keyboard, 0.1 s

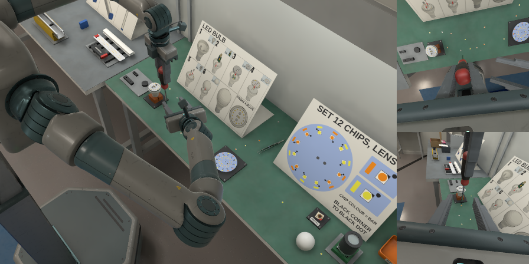R -86 1047 928, -34 41 85, 93 0 37, 52. L -122 1011 1022, 1 100 1, 62 0 -78, 29. Base. Camera 1277, 0 79 61, 100 0 0

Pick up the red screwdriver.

L> a5 w14 q9 x29
